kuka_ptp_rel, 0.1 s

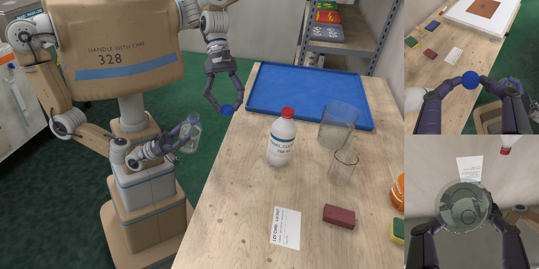R joints 13 -3 -45 67 1 52 -77, 416 69 192, 50 58 64, -79 61 6, 50, tips 0 -42 146, 0 25 146. L joints 126 30 -106 124 -67 -13 -101, 463 160 270, 63 -17 -76, -25 -97 0, 30, tips 0 21 146, 0 -25 147. Torso joints 587. Camera 1027 -213 690, -70 37 -61, 46 89 1

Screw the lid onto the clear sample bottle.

R: PTP_REL {A1 0.85, A2 -0.90, A3 0.27, A4 -2.60, A5 -0.12, A6 3.20, A7 0.40}
R: GRIP(35.6)
L: PTP_REL {A1 2.38, A2 -3.01, A3 2.22, A4 2.78, A5 -1.77, A6 2.16, A7 6.42}
L: GRIP(14.6)
